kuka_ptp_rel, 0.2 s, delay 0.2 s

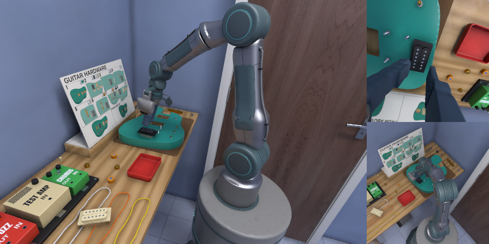R joints 19 9 119 15 44 -34, 480 -110 126, 20 12 -97, -9 99 10, 36. Torso joints 98. Base. Camera 85 601 575, 26 -84 -47, -94 -34 9

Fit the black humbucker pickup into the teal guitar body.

; hold
